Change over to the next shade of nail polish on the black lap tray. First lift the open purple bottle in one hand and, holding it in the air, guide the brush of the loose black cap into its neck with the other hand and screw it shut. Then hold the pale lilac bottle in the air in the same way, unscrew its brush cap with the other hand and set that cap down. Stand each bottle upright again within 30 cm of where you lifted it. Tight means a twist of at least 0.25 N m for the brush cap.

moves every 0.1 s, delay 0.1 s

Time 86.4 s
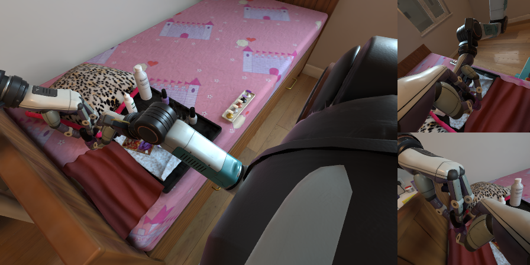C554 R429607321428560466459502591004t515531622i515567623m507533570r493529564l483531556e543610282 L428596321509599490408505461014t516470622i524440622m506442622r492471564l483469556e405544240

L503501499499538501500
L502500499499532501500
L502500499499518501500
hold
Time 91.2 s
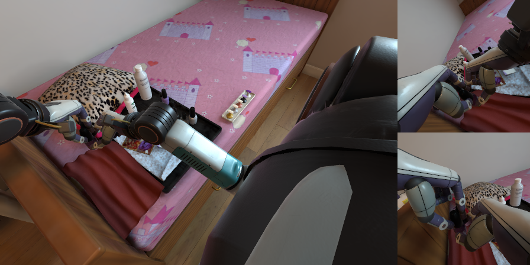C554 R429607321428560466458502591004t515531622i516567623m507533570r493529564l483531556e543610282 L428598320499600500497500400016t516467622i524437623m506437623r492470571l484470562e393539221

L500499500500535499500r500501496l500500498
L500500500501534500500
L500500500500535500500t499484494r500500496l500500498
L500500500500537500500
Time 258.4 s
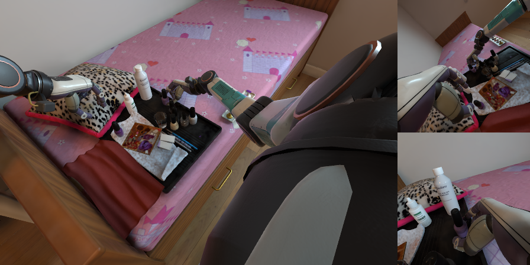C554 R465646402430563467458500591021t515520622i515575623m506537586r491532578l481533571e539591325 L425600344504600507454508411036t515478621i524427623m506427623r492469578l482468570e406548240

hold
hold
hold
hold
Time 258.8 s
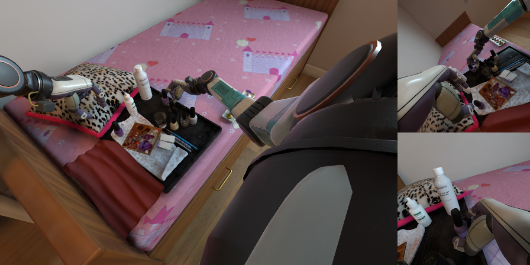C554 R465646402430563467458500591021t515520622i515575623m506537586r491532578l481533571e539591325 L425600344504600507454508411036t515478621i524427623m506427623r492469578l482468570e406548240

hold
hold
hold
hold
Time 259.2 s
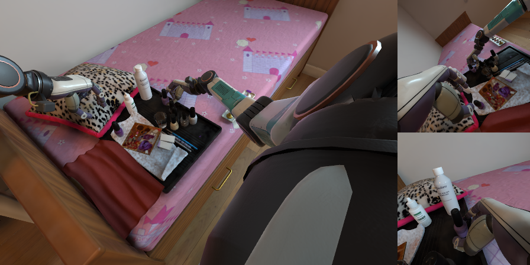C554 R465646402430563467458500591021t515520622i515575623m506537586r491532578l481533571e539591325 L425600344504600507454508411036t515478621i524427623m506427623r492469578l482468570e406548240

hold
hold
L500499499
R500499499
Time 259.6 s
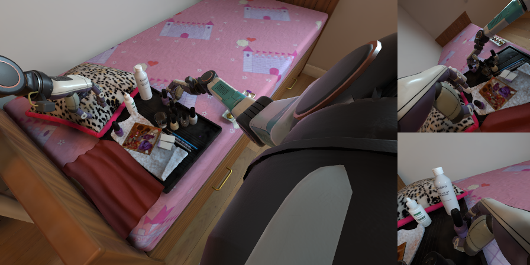C554 R465646402430563467458500591021t515520622i515575623m506537586r491532578l481533571e539591324 L425600344504600507454508411036t515478621i524427623m506427623r492469578l482468570e406548240

hold
hold
L500499499
hold
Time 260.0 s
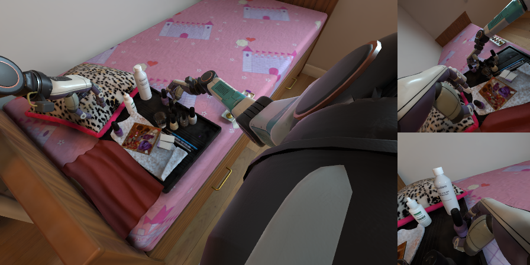C554 R465646402430563467458500591021t515520622i515575623m506537586r491532578l481533571e539591325 L424600344504600507455508411036t515478621i524427623m506427623r492469578l482468570e405548240

hold
hold
hold
hold
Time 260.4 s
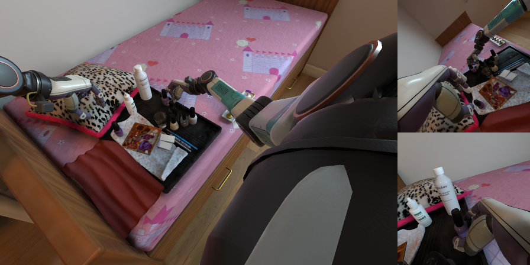C554 R464646402430563467458500591021t515520622i515575623m506537586r491532578l481533571e538591325 L424600344504600507455508411036t515478621i524427623m506427623r492469578l482468570e405548239

hold
hold
hold
hold
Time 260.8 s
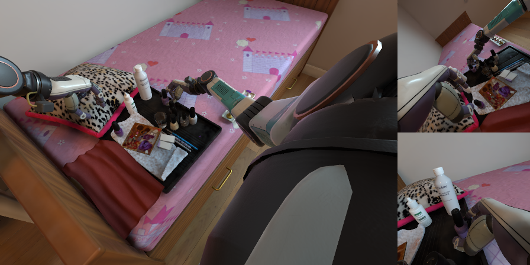C554 R465646402430563467458500591021t515520622i515575623m506537586r491532578l481533571e539591325 L424600344504600507455508411036t515478621i524427623m506427623r492469578l482468570e405548239

hold
Lt500501501i500498501m500501500
Lt499509502i498490500m499510496
Lt500520502i496479498m499524485
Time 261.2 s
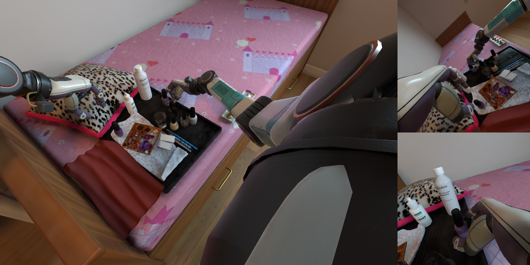C554 R465646402430563467458500591021t515520622i515575623m506537586r491532578l481533571e539591325 L424600344504600507455508411037t515478622i524426623m506427623r492469578l482468570e405548239

Lt500527500i494475496m499530476
Lt500524499i494479496m501526470
Lm501514481
Lm501506490
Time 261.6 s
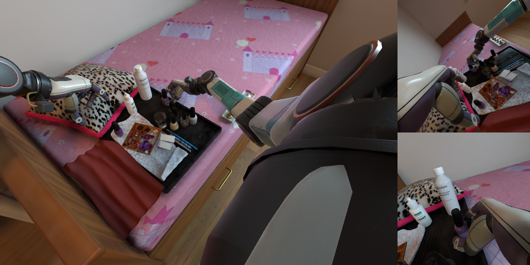C554 R465646402430563467458500591021t515520622i515575623m506537586r491532578l481533571e539591325 L424600344504600507455508411059t515504623i518401620m505457600r492469578l482468570e405548239

Lm500502494
Li499500500
R502499500 L502499500
hold
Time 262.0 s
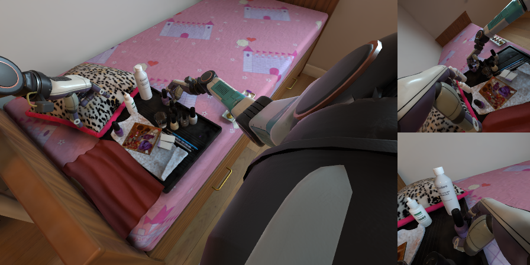C554 R465646402430563467458500591021t515520622i515575623m506537586r491532578l481533571e539591325 L424600344504600507455508411065t515510622i516396618m506463588r492469578l482468570e405548239

R500500500t500504500i500499500 L500500500
R499499500t500506500i500497500 L500500500
Rt500506500
Rt500505500i500497500
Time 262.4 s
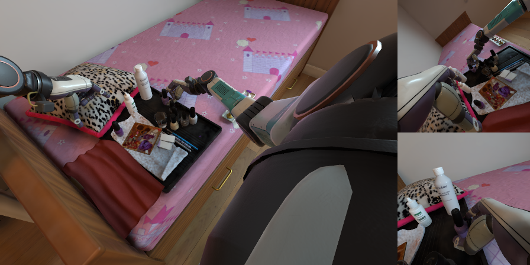C554 R465646402430563468458500591017t515523622i516574623m506537586r491532578l481533571e539591325 L425600344504600507454508411065t515510622i515396618m506464587r492469578l482468570e405548240

Rt500505500i500497500
Rt500504500
Rt500505500
Rt500504499i500498500l501500500
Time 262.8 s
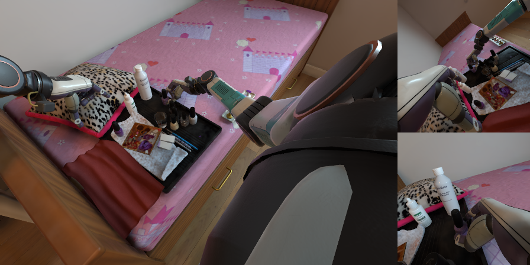C554 R465646402430563468458500591011t515528622i516571623m506537586r491532578l481533571e539591325 L425600344504600507454508411065t515510622i515396618m506464587r492469578l482468570e406548240

Rt501512495i501489498m500498497r500499496l501499497 L500499499
Rt502519492i503479496m500498496l502499496
R500499500t502520492i503477495m500498496r500499496
Rt502520492m500498496r500499496l502500496
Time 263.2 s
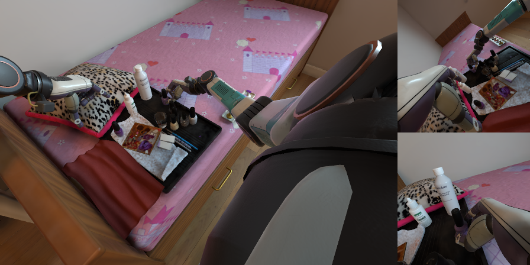C554 R464646402430563467458500591007t515531621i516570623m506535584r492531576l482532568e539591325 L425600344504600507454508411065t515510622i515396618m506464587r492469578l482468570e405548240

Ri502478494m500498496r500499496l501499496
Rm500499496r500499496
Rm500499496r500499496l501499496
Rm500499496r500499496l501500496
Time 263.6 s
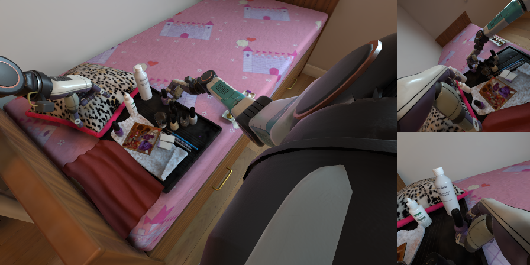C554 R465646402430563467458500591005t515531621i516570623m506533580r492530572l483531563e538591325 L425600344504600507455508411065t515510622i515396618m506464587r492469578l482468570e405548240

Rm500499496r500499496
Rm500499496r500499496l501500497
Rm500499496r500500496
hold
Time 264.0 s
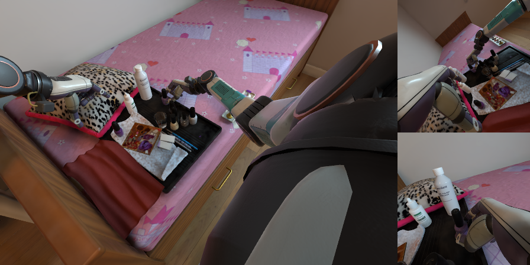C554 R465646402430563467458500591005t515531621i516570623m507532575r492529568l483531559e538591325 L425600344504600507455508411065t515510622i515396618m506464587r492469578l482468570e405548240

Rt503520492m500500497r500500497l500501499
hold
hold
hold
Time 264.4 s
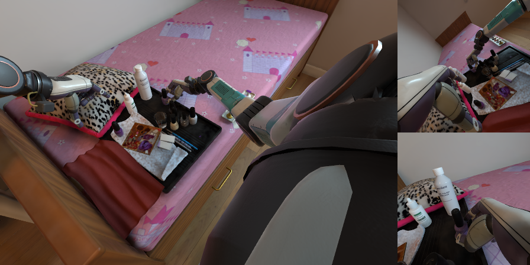C554 R465646402430563467458500591005t515531621i516570623m507532571r492529565l483531557e538591325 L425600344504600507455508411065t515510622i515396618m506464587r492469578l482468570e405548240

hold
hold
hold
hold
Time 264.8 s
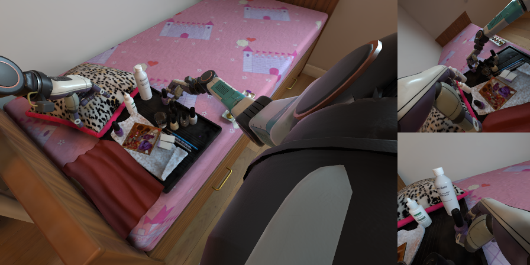C554 R465646402430563467458500591005t515531621i516570623m507532571r492529565l483531557e538591325 L425600344504600507455508411065t515510622i515396618m506464587r492469578l482468570e405548240

hold
hold
hold
hold
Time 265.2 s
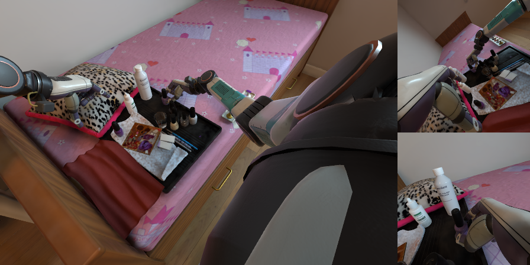C554 R465646402430563467458500591005t515531621i516570623m507532571r492529565l483531557e538591325 L425600344504600507455508411065t515510622i515396618m506464587r492469578l482468570e405548240

hold
hold
hold
hold
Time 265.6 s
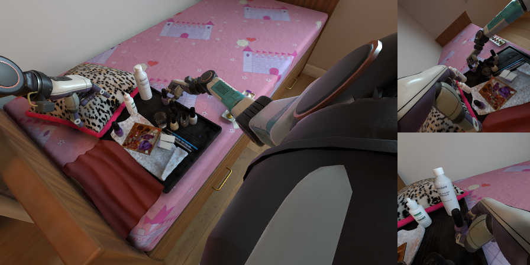C554 R465646402430563467458500591005t515531621i516570623m507532571r492529565l483531557e538591325 L425600344504600507455508411065t515510622i515396618m506464587r492469578l482468570e405548240

hold
hold
hold
R500499499
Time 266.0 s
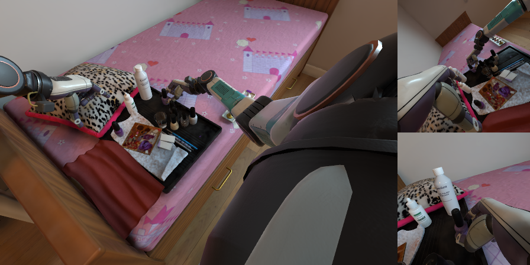C554 R465646402430563467458500591005t515531621i516570623m507532571r492529565l483531557e539591325 L425600344504600507455508411065t515510622i515396618m506464587r492469578l482468570e406548239

L500500500
L499500500
hold
L500499499
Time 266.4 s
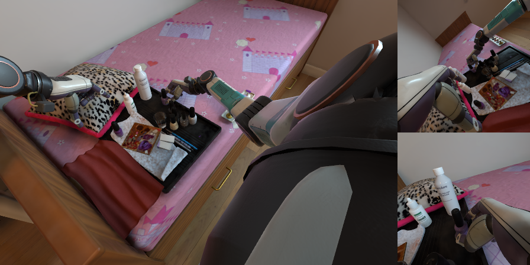C554 R464646402430563467458500591005t515531621i516570623m507532571r492529565l483531557e538591325 L424600344504600507455508411065t515510622i515396618m506464587r492469578l482468570e405548240

hold
hold
L501499500
hold
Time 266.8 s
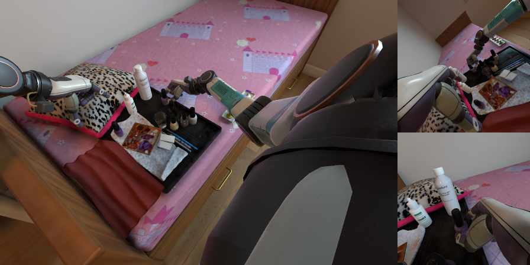C554 R464646402430563467458500591005t515531621i516570623m507532571r492529565l483531557e538591325 L424600344504600507455508411065t515510622i515396618m506464587r492469578l482468570e405548239

hold
hold
hold
hold
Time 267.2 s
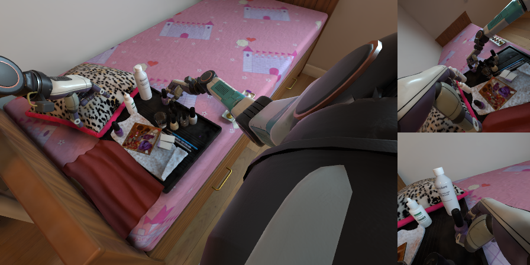C554 R464646402430563467458500591005t515531621i516570623m507532571r492529565l483531557e539591325 L425600344504600507455508411065t515510622i515396618m506464587r492469578l482468570e405548240

hold
Rt504520493m500501499r499500498
hold
hold
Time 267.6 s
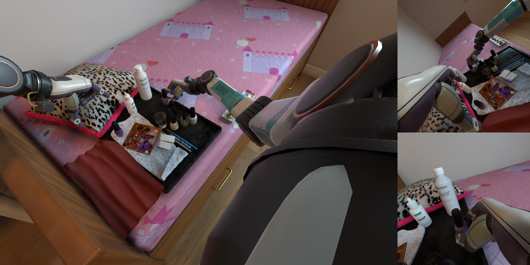C554 R464646402430563467458500591005t515531621i516570623m507532571r492529565l483531557e538591325 L425600344504600507455508411065t515510622i515396618m506464587r492469578l482468570e405548240

hold
hold
hold
hold
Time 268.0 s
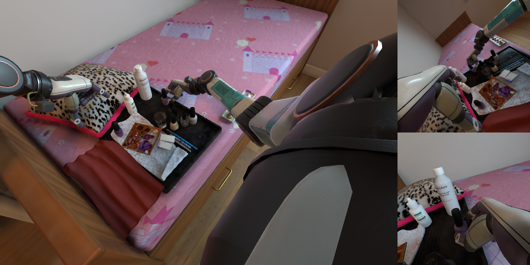C554 R464646402430563467458500591005t517530622i516569623m507533570r492529564l483531556e538591325 L425600344504600507455508411065t515510622i515396618m506464587r492469578l482468570e405548240

Rt501519493i502481495
Rt501509498i501491499r500500499
Rt500499500i501500500r501500500
Ri500501500r499500500
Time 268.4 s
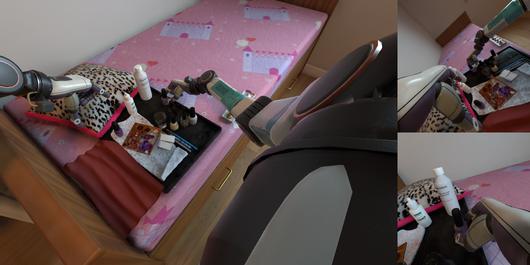C554 R464646402430563467458500591006t516530622i515570623m507533570r492529564l483531556e539591325 L425600344504600507455508411065t515510622i515396618m506464587r492469578l482468570e405548239

R501499500t500499500r499500500
Ri500501500r499500500
Rt500499500
Rr500500499
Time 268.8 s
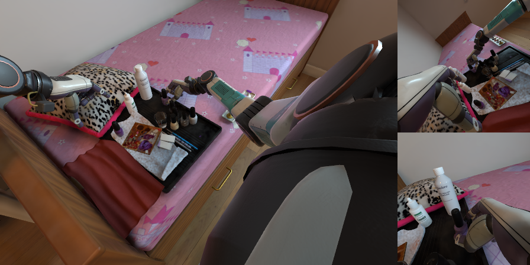C554 R464646402430563467458500591009t516528622i515571623m507533570r492529565l483531557e538591325 L425600344504600507455508411065t515510622i515396618m506464587r492469578l482468570e405548240

hold
R500500501
R499501501i500499500
R497501500i500498500 L500500499
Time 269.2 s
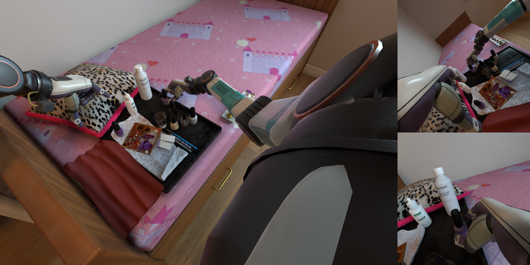C554 R464646402430563467458500591010t516527622i516572623m507533570r492528565l483531557e538591325 L425600344504600507454508411065t515510622i515396618m506464587r492469578l482468570e405548240

R498500499i500497500
Ri500497500
L500499500
Ri500497500
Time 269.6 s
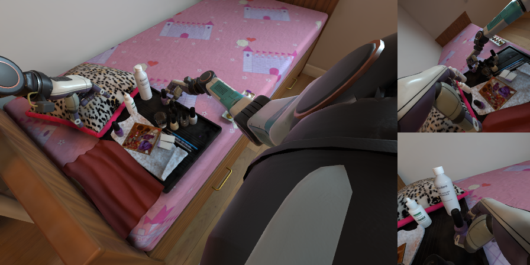C554 R464646402430563467458500591009t516527622i516570623m507533570r492528565l483531557e537591325 L425600344504600507454508411065t515510622i515396618m506464587r492469578l482468570e405548240

Rt501501499
Ri500497499
Rt500506498i500495499m500503516r500503513l499501514
R501499500t500515496i501487498m500502513r500502510l500500511
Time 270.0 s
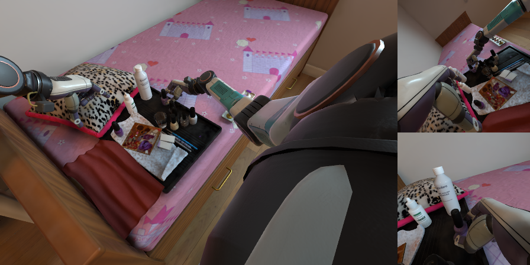C554 R464646402430563467458500591009t516526622i516569623m507533570r492528565l483531557e537591325 L425600344504600507455508411065t515510622i515396618m506464587r492469578l482468570e405548240

Rt501522492i503479495m500501506r500501503l501500505
Rt501522492i503477494m500499496r500499496l502500496
Rt502522492i503477494l502500496
Rm500499496r500499496l501500496
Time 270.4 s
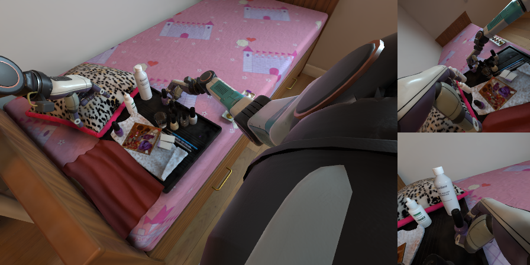C554 R464646402430563467458500591007t515529621i516567623m507534580r492530572l483531564e538591325 L425600344504600507455508411065t515510622i515396618m506464587r492469578l482468570e405548240

Rm500499496r500499496l501500496
Rm500499496r500499496
Rm500499496r500499496l500500497
Rm500499496r500500496
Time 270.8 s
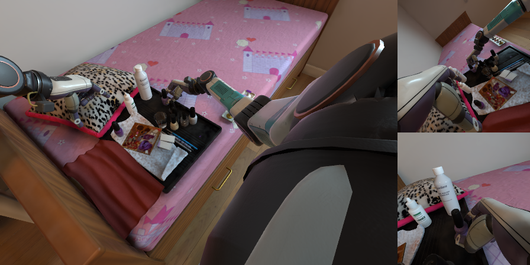C554 R464646402430563467458500591006t515529621i515567623m507533575r492529568l484531559e538591325 L425600344504600507455508411065t515510622i515396618m506464587r492469578l482468570e405548240

hold
hold
Rt503522492m500501498r499501498
hold
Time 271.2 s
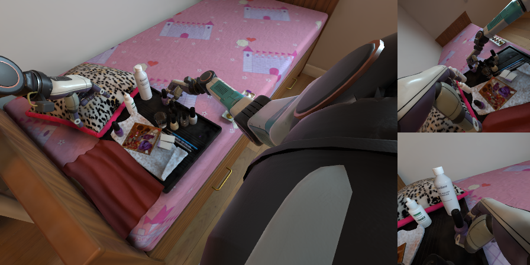C554 R464646402430563467458500591006t515529621i515567623m507532571r492528565l483531557e538591325 L425600344504600507455508411065t515510622i515396618m506464587r492469578l482468570e405548240

R500500500
hold
hold
hold
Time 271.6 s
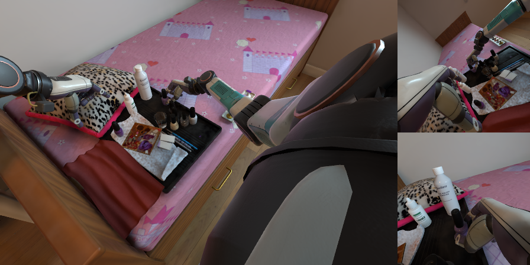C554 R464646402430563467458500591006t515529622i515567623m507533570r492529565l483531557e537591325 L425600344504600507455508411065t515510622i515396618m506464587r492469578l482468570e405548240

hold
hold
hold
hold
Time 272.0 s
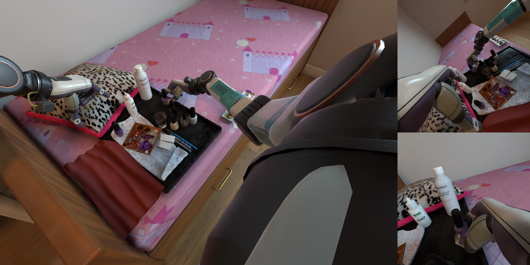C554 R464646402430563467458500591006t515529622i515567623m507533570r492529565l483531557e537591325 L425600344504600507455508411065t515510622i515396618m506464587r492469578l482468570e405548240

hold
hold
hold
R499499500
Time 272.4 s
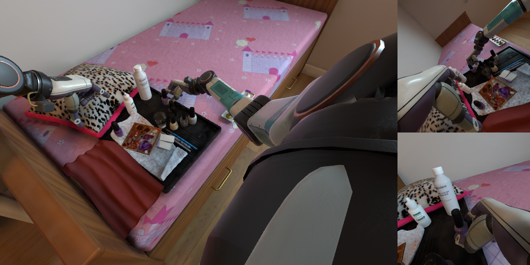C554 R464646402430563467458500591006t516529622i515567623m507533570r492529565l483531557e537591325 L425600344504600507455508411065t515510622i515396618m506464587r492469578l482468570e405548240

R499499500
hold
hold
hold
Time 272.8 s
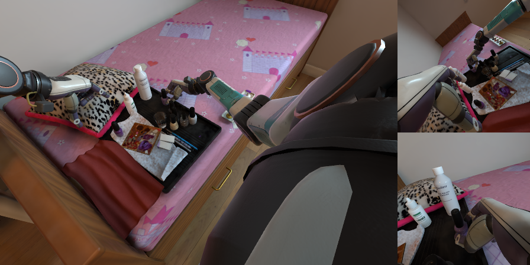C554 R464646402430563467458500591006t516529622i515567623m507533570r492529565l483531557e537591325 L424600344504600507455508411065t515510622i515396618m506464587r492469578l482468570e405548240

L502500500
hold
hold
hold
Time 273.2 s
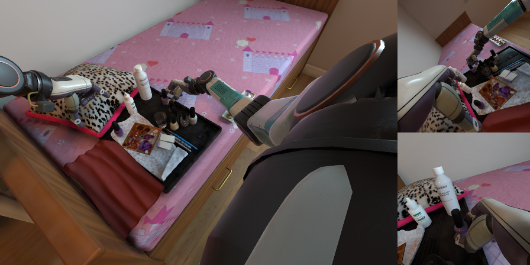C554 R464646402430563467458500591006t516529622i515567623m507533570r492529565l483531557e537591325 L425600344504600507455508411065t515510622i515396618m506464587r492469578l482468570e405548240

hold
hold
L500499500
hold
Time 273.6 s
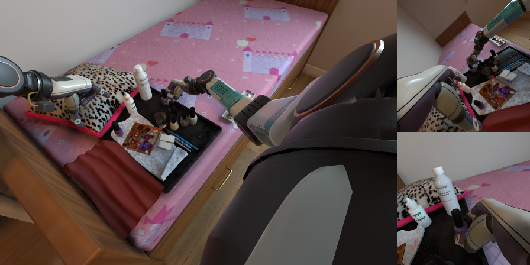C554 R464646402430563467458500591006t516529622i515567623m507533570r492529565l483531557e537591325 L425600344504600507455508411065t515510622i515396618m506464587r492469578l482468570e405548240

hold
hold
hold
hold
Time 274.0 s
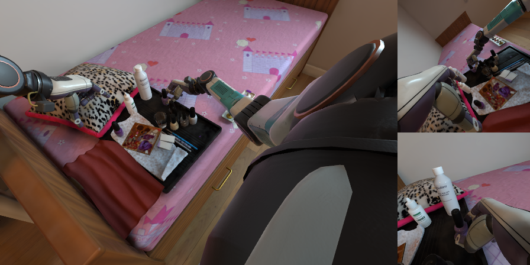C554 R464646402430563467458500591006t516529622i515567623m507533570r492529565l483531557e537591325 L425600344504600507455508411065t515510622i515396618m506464587r492469578l482468570e405548240

hold
hold
hold
hold
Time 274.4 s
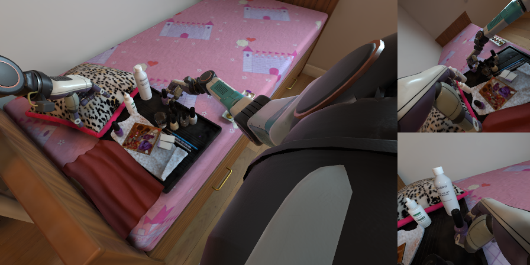C554 R464646402430563467458500591006t516529622i515567623m507533570r492529565l483531557e537591325 L425600344504600507455508411065t515510622i515396618m506464587r492469578l482468570e405548240

hold
hold
hold
hold
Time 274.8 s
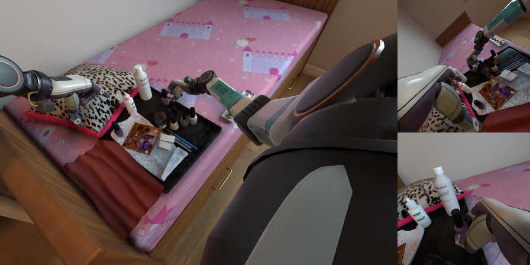C554 R464646402430563467458500591006t516529622i515567623m507533570r492529565l483531557e538591325 L425600344504600507455508411065t515510622i515396618m506464587r492469578l482468570e406548240

R500500500
L500500500
hold
hold
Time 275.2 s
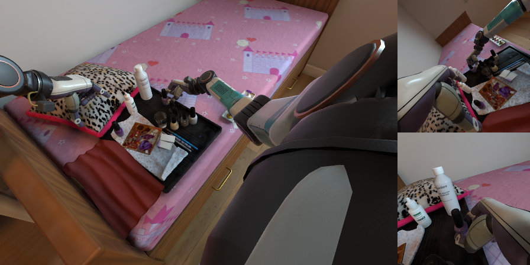C554 R464646402430563468458500591006t516529622i515567623m507533570r492529565l483531557e537591325 L425600344504600507454508411065t515510622i515396618m506464587r492469578l482468570e406548240

L501499500
hold
hold
hold
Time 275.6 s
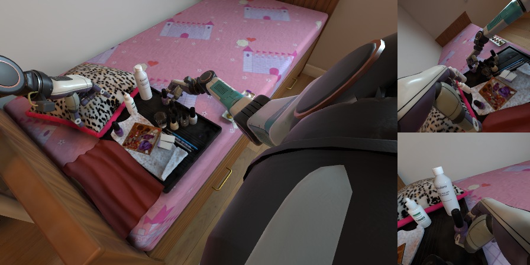C554 R464646402430563468458500591006t516529622i515567623m507533570r492529565l483531557e537591325 L425600344504600507454508411065t515510622i515396618m506464587r492469578l482468570e406548240

hold
hold
hold
hold
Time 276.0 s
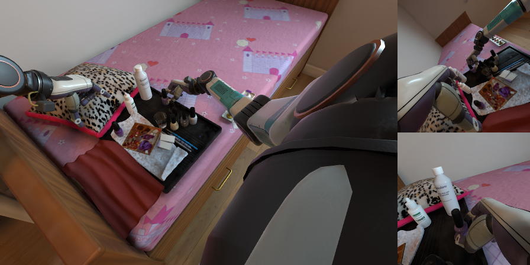C554 R464646402430563468458500591006t516529622i515567623m507533570r492529565l483531557e537591325 L425600344504600507454508411065t515510622i515396618m506464587r492469578l482468570e406548240

hold
hold
hold
hold
